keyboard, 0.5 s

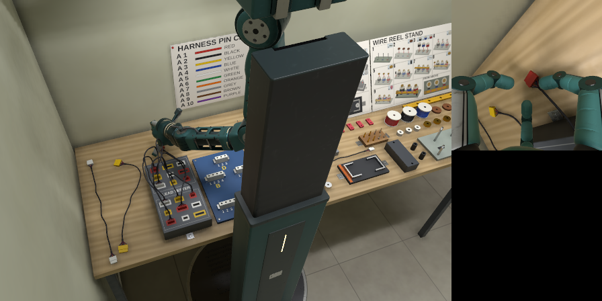R -227 1099 1016, -32 87 38, 56 50 -66, 43, tips 0 -30 137, 25 15 136, -25 15 136. Base. Camera 1924, 1 75 67, 100 -2 0

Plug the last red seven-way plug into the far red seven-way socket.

> a9 f31 w10 k3 q1 l3 x1
